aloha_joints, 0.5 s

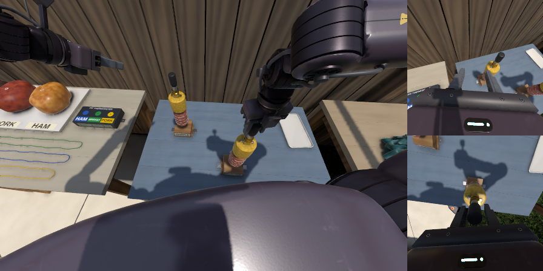R joints 151 55 -129 140 -76 31 -11, 324 -215 376, 0 -1 -100, -2 -100 1, 42. L joints 91 66 -64 110 -66 2 -80, 577 191 492, 60 -46 -65, -60 -80 0, 48. Torso joints 765. Base. Camera 121 -12 740, 50 -10 -86, -19 -98 0
[1.586, 1.152, -1.123, 1.924, -1.149, 0.037, -1.392, 0.44, 2.639, 0.964, -2.245, 2.450, -1.321, 0.545, -0.196, 0.38, 0.765, 0.000, 0.000, 0.000]

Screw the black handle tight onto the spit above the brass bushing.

[1.584, 1.153, -1.124, 1.926, -1.146, 0.036, -1.393, 0.44, 2.660, 0.959, -2.275, 2.450, -1.301, 0.547, -1.241, 0.38, 0.766, 0.000, 0.000, 0.000]
